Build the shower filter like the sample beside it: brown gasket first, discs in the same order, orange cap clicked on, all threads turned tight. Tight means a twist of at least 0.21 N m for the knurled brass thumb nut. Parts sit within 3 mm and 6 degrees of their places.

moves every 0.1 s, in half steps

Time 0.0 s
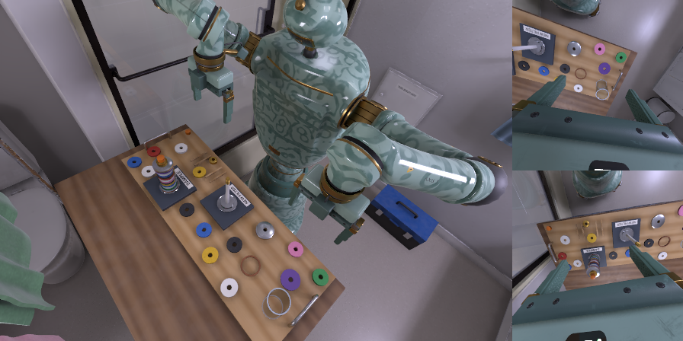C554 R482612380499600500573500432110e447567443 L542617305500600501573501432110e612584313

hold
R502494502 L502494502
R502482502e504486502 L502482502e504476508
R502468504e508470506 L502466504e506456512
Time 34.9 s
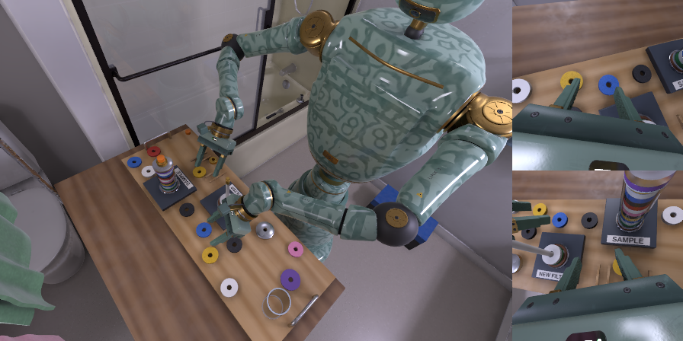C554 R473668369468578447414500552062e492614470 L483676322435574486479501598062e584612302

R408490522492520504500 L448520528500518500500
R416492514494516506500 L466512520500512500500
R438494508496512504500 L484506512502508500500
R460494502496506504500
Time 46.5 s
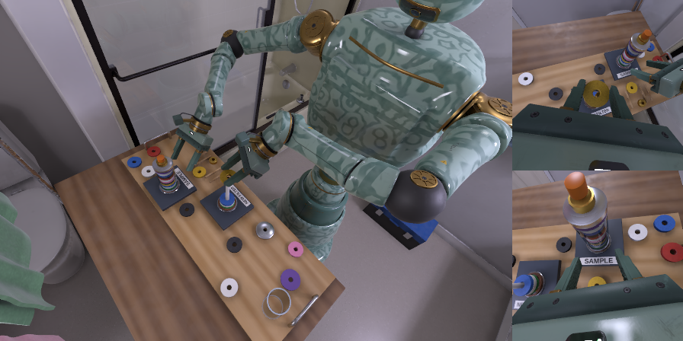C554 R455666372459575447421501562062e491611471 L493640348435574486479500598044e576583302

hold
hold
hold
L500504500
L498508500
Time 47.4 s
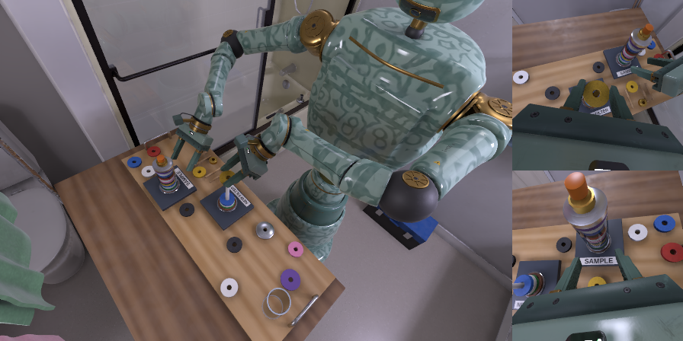C554 R455666372459575447421501562062e491611471 L492644349435575486479500598044e576586303

L500540500
L502558500
L502574500
L502584500
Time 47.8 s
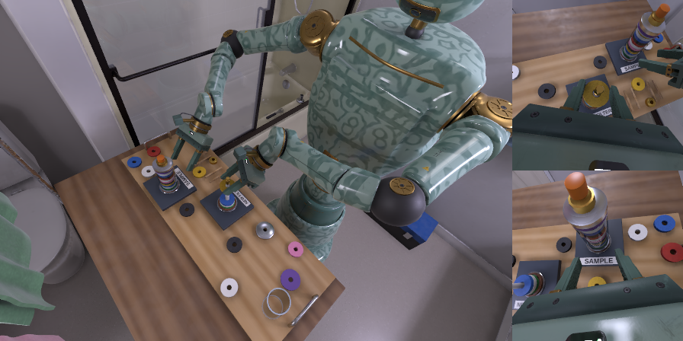C554 R455666372459575447421501562062e491611471 L492657349435575486479500598044e575594305

L502578500
L502562500
L500540500
L500522500
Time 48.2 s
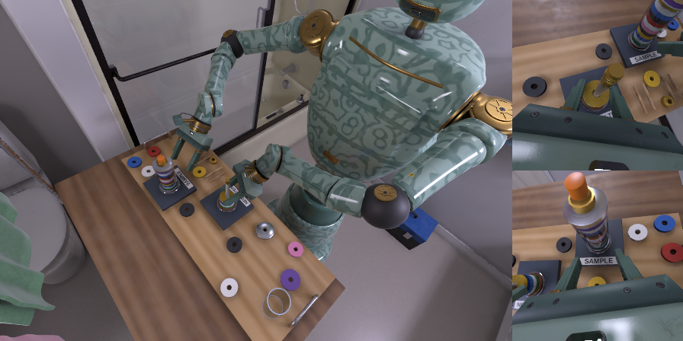C554 R455666372459575447421501562062e491611471 L492670349435575486479500598044e576603308

L502510500
hold
hold
R500500500500500500493 L502500500500500500518
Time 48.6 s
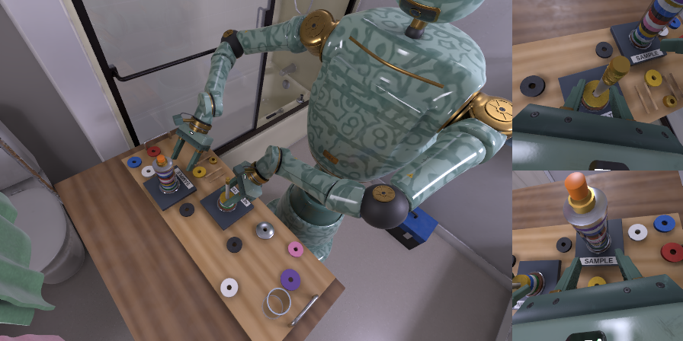C554 R455666372459575447421501562062e491611471 L492672349435574486479500598044e576604308

hold
L500500500
L500498500
hold
hold
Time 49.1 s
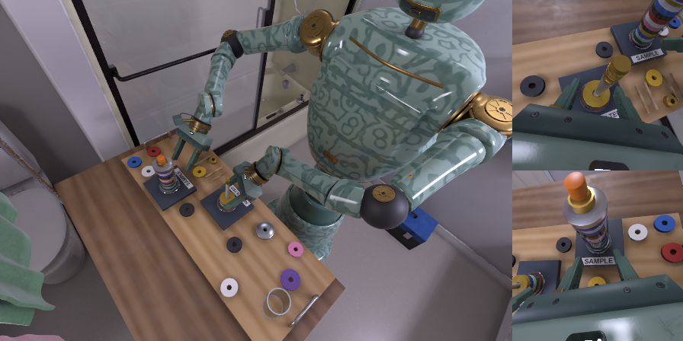C554 R455666372459575447421501562055e491611471 L492672349435574486479500598062e576604308

R502496500 L502496500
R506488502 L512494502
R514478500502502500500 L526492502
R532464492504504498500 L548486494
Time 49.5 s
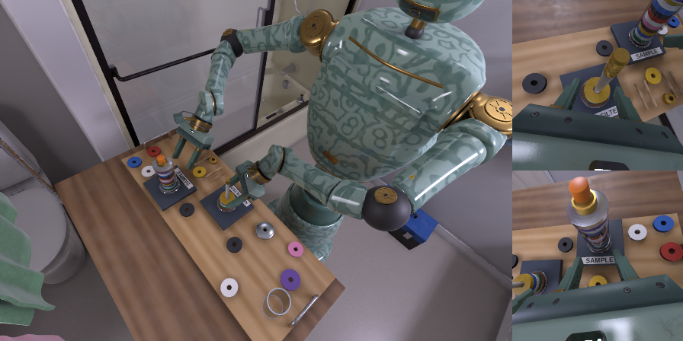C554 R456665372459575448421501562055e491611472 L494671349435574486479500598062e577603306

R548458476506506496500 L568482484
R552466450508510494500 L582488468
R544482426508512492500 L586496452
R518502412508512492500 L584504440
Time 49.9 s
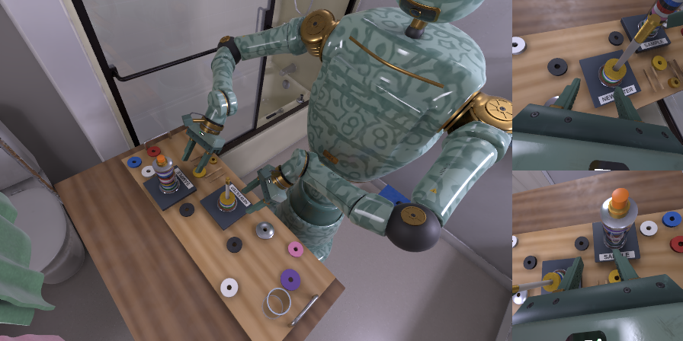C554 R466657362459579454426501567055e488614460 L512668343434574486479500598062e588602294

R492524410510512492500 L582510434
R478546420508510492500 L578516434
R472562434506510494500 L576520432
R478572452504506496500 L574524432
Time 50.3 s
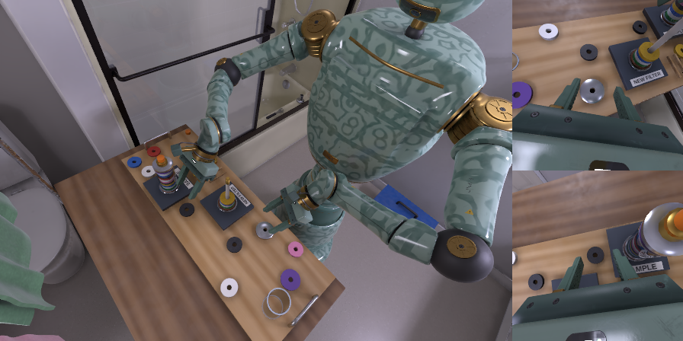C554 R463666344461584463432500573055e489621437 L529671328434574486479500598062e606601282

R490572468502504498500 L572526436e582492466
R496556484 L570528446
R500536494 L566526458
R502518500 L550520474
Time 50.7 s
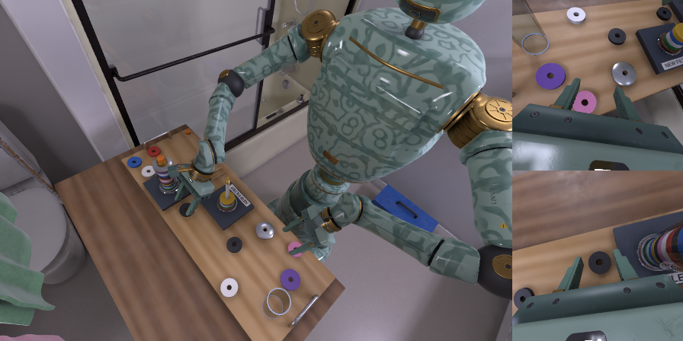C554 R462678339461585465433500574055e492625431 L544677315434574486479500598062e623600276

L530512488
R498500502 L514506494
hold
hold
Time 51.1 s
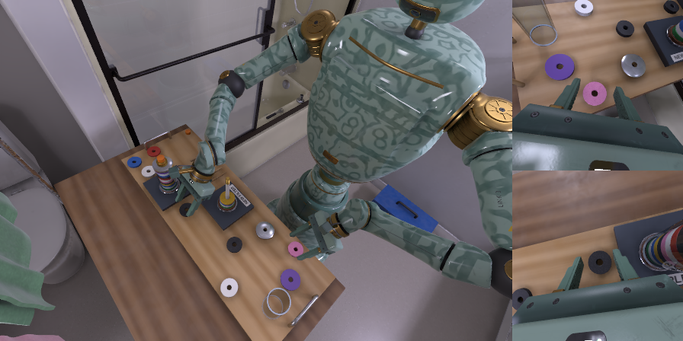C554 R462679339461585465433500574055e492625431 L548679314434574486479500598062e628601276

hold
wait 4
R500502502
R500506502
R500510500
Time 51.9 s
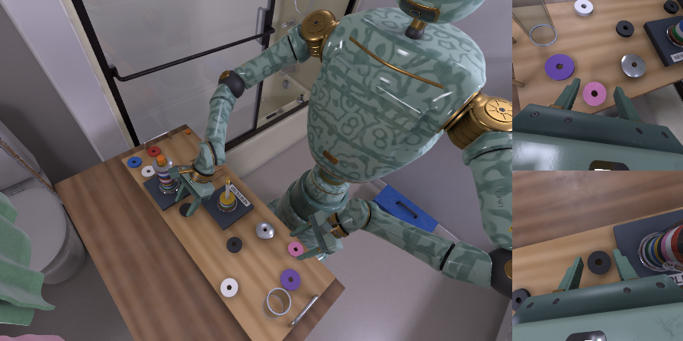C554 R462680339461585465433500574055e492625431 L548679314434574486479500598062e627601276

R502512500
R502510500
R502510500
R502510502
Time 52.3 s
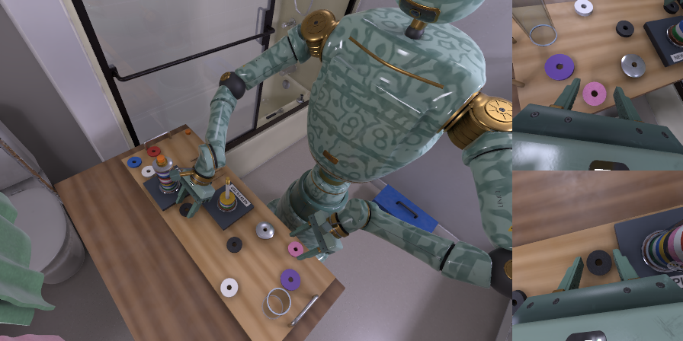C554 R462683339461585465433500574055e493626430 L548679314434574486479500598062e627601276

R500510502
R500512502
R502508500
hold
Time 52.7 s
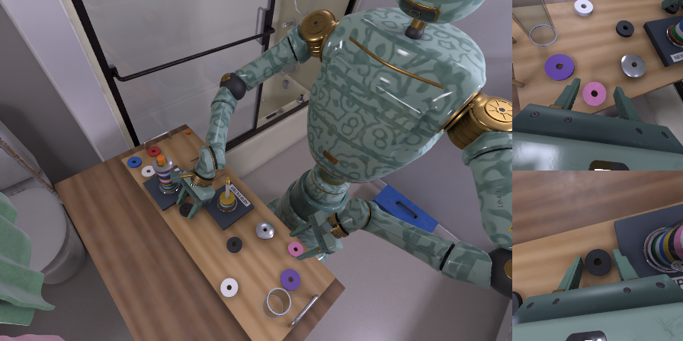C554 R462685339461585465433500574055e494627430 L548679314434574486479500598062e627601276

hold
R500498500500500500483
hold
hold
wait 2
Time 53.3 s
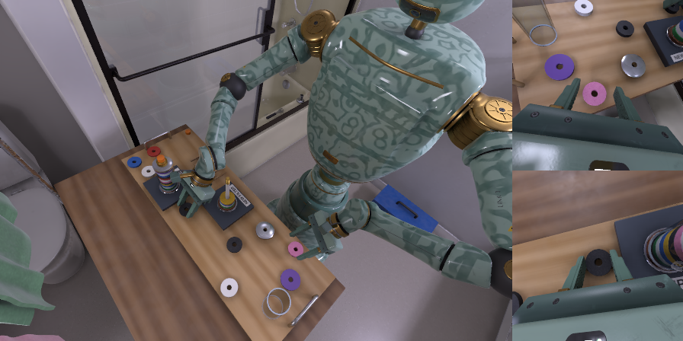C554 R462685339461585465433500574044e494627430 L548679314434574486479500598062e627601276

R502492502500498500500
R502480502500496500500
R502460502500492500500
R504438504500488500500
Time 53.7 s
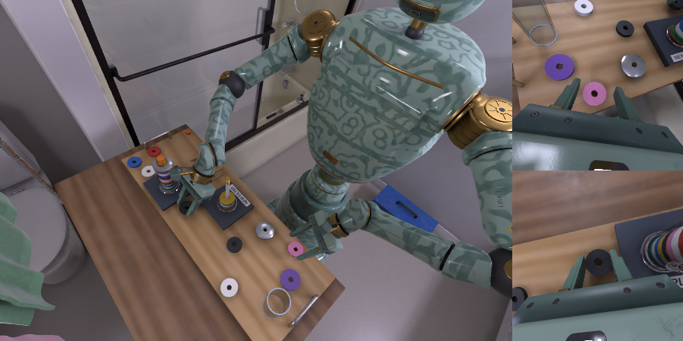C554 R462680339462585463431500572044e492625432 L548679314434574486479500598062e627601276

R508420504500486500500
R512408506500484498500
R520402504500480498500
R528406504500478500500
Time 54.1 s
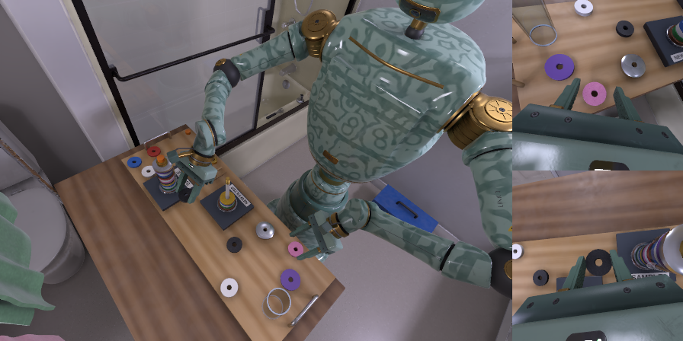C554 R465661340467585459422500563044e487617436 L548679314434574486479500598062e627601276

R540410504500476500500
R552418506500474500500e488474510
R570434506500470498500
R584452508500468498500
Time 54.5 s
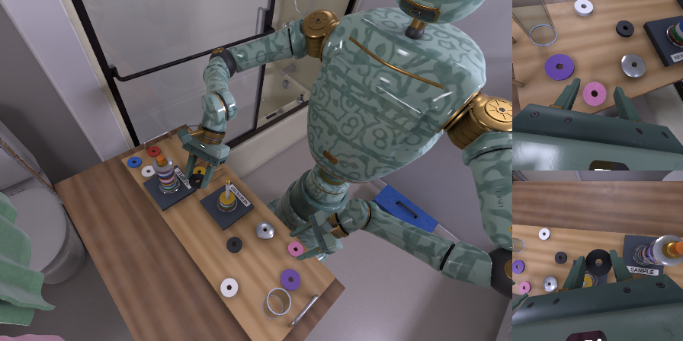C554 R476644342476585453411500546044e484611439 L548679314434574486479500598062e627601276

R588470512500472500500
R580490514502480500500
R562500512502488498500
R540504508
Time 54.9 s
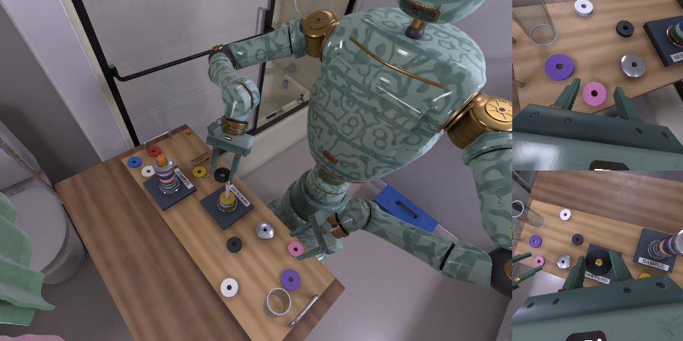C554 R493640344483585450405500532044e484610441 L548679314434574486479500598062e627601276

R522504506
hold
hold
hold
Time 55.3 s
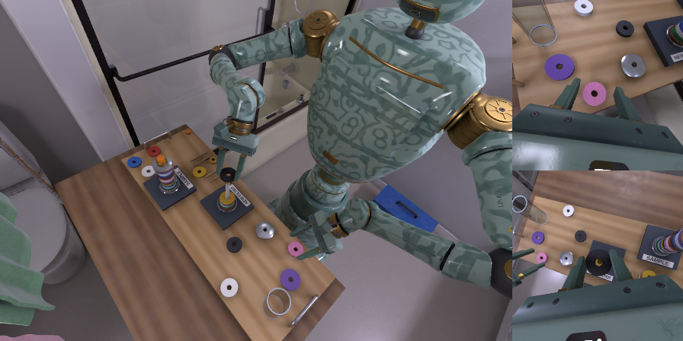C554 R495640345484585450405501531044e484611441 L548679314434574486479500598062e627601276

R500502498 L500508500
R500506498 L502518500
R500512500 L502524498
R498514500 L502520498
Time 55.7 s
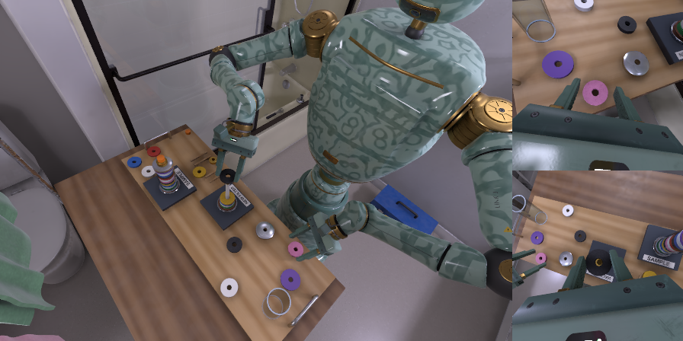C554 R495642345484585450405500531044e484612441 L548683313434574486479500598062e627603277

R498516500 L502512500
R500522500
R502536500
R502550500
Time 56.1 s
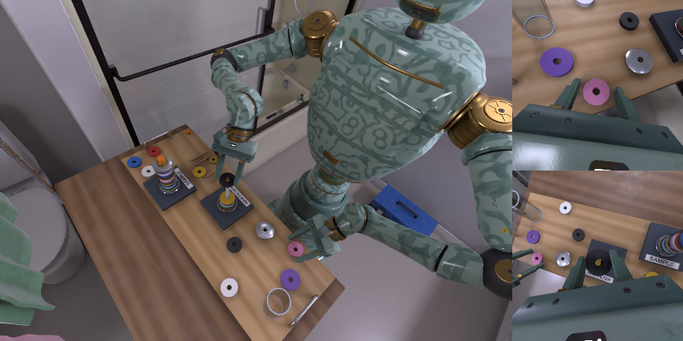C554 R495648344484585450405501531044e486614442 L548684313434574486479500598062e627604277

R500568502
R500580502
R500576500
R500562500
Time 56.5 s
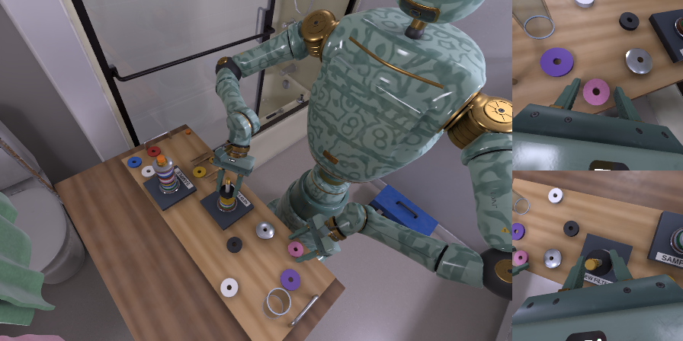C554 R495664344484585450405501531044e489622444 L548684313434574486479500598062e627604277

R502542502
R502522502
R500508500
R500502500
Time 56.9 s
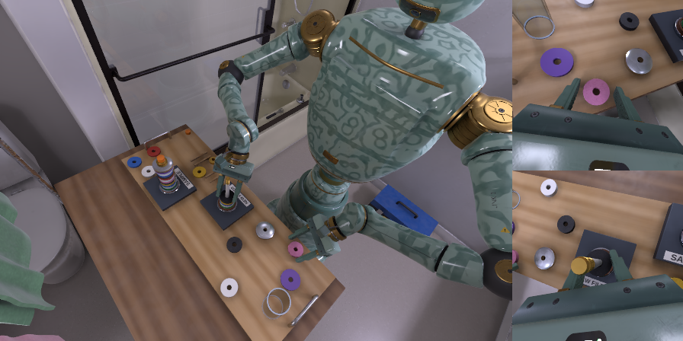C554 R495670345484585450405500531044e491624444 L548684313434574486479500598062e627604277

hold
R500500500500498500500
hold
R500502500500500500500
hold
R500500500
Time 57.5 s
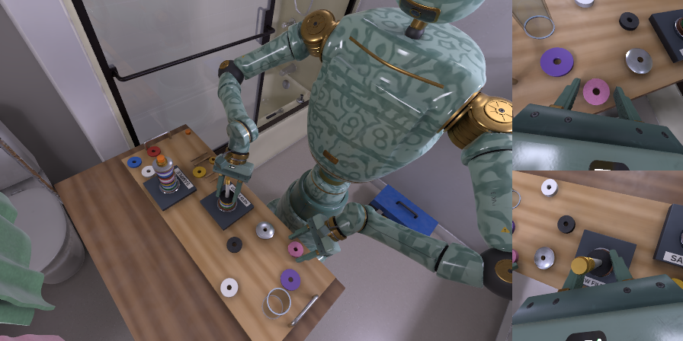C554 R495670344484585449405500530044e491624444 L548684313434574486479500598062e627604277

hold
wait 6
R500500500500500500516 L500500500500500500476
hold
hold
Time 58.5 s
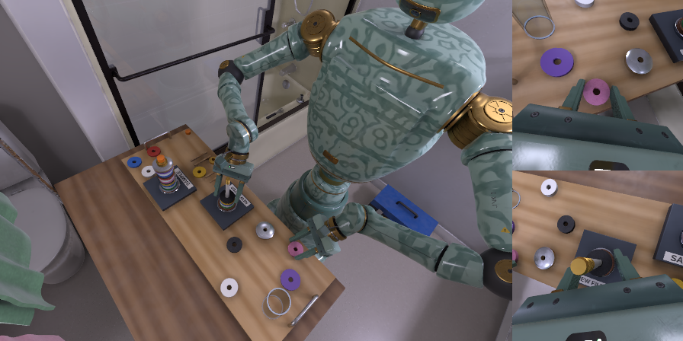C554 R495670344484585450405500531060e491624444 L548684313434574486479500598046e627604277

hold
hold
R502496508 L500492502
R504492518500502500500 L498478504
R500488540500506500500 L492456512
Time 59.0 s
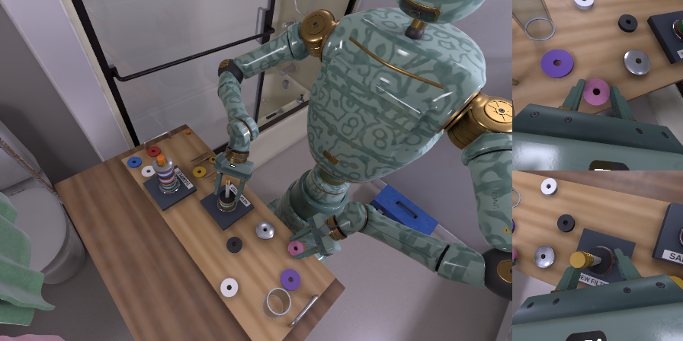C554 R495669346484585450405500531060e491624446 L548682314434574486479500598046e627603276

R492484564500508500500 L484432520
R472484578500512500500 L472418528
R448490580500518500500 L462412536
R430498574500522500500 L450416542
